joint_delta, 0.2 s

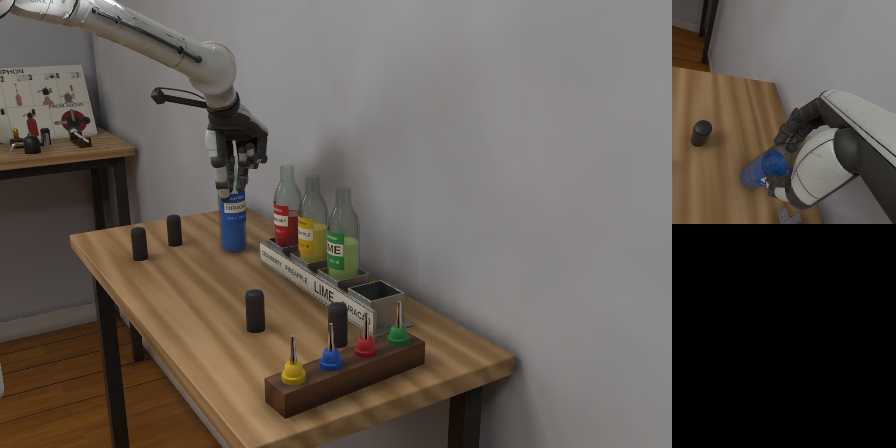R joints -10 24 91 23 46 -71, 693 214 136, 0 -1 -100, 68 74 -1, 46, tips 21 33 176, 34 100 178, 9 102 177, -14 57 87, -30 57 79. Torso joints 519. Base. Camera 91 -1099 507, 53 80 -30, 83 -55 -1

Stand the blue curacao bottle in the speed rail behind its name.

R500497496493507504485t503533490i498480495m499484495r500501497l500501498 B500500500
